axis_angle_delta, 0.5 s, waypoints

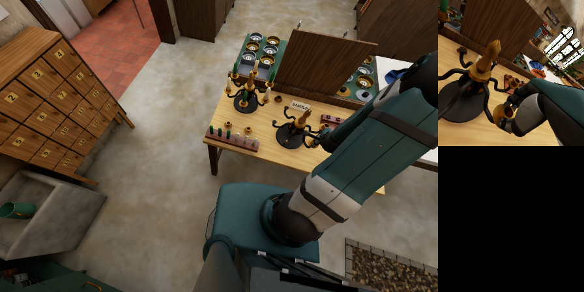R 443 -206 163, 7 4 -100, 81 -58 3, 21, tips 15 26 124, 24 62 126, 7 62 125. Base. Camera 1 183 885, 43 8 -90, 17 -98 0

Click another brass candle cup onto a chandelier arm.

position: -0.1 0.0 -0.4; rotation: -0.48 -0.66 -0.58 0.1; gripper: 0.6; thumb: 0.1 1.3 -0.3; index: -0.2 -0.8 -0.2; middle: 0.0 -0.6 -0.3
base: 0.0 0.0 0.0
